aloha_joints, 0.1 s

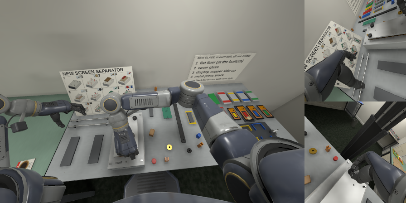R joints -8 76 -85 86 113 -101 -98, 233 66 134, -1 0 -100, -96 -26 1, 10, tips 15 34 124, 23 59 125, 7 59 126, -10 40 66, -22 39 60. L joints 85 55 -57 101 85 -99 -44, 393 360 172, 0 0 -100, -65 76 0, 86, tips 15 4 125, 23 -97 126, 7 -97 125, -10 -40 66, -22 -39 60. Torso joints 568. Base. Head -6 52. Camera 108 -5 623, 62 -6 -78, -10 -99 0
[1.483, 0.954, -0.993, 1.767, 1.482, -1.723, -0.765, 0.90, 0.015, 0.004, 0.125, 0.023, -0.097, 0.126, 0.007, -0.097, 0.125, -0.010, -0.040, 0.066, -0.022, -0.039, 0.060, -0.141, 1.333, -1.484, 1.495, 1.972, -1.756, -1.707, 0.10, 0.015, 0.034, 0.124, 0.023, 0.059, 0.125, 0.007, 0.059, 0.126, -0.010, 0.040, 0.066, -0.022, 0.039, 0.060, 0.568, 0.000, 0.000, 0.000, -0.101, 0.900]

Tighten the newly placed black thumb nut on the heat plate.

[1.480, 0.959, -0.988, 1.768, 1.487, -1.726, -0.760, 0.90, 0.015, 0.004, 0.125, 0.023, -0.097, 0.126, 0.007, -0.097, 0.125, -0.010, -0.040, 0.067, -0.021, -0.039, 0.060, -0.299, 1.497, -1.646, 1.421, 2.060, -1.832, -2.106, 0.10, 0.015, 0.034, 0.124, 0.023, 0.059, 0.125, 0.007, 0.059, 0.126, -0.010, 0.040, 0.066, -0.022, 0.039, 0.060, 0.566, 0.000, 0.000, 0.000, -0.100, 0.900]
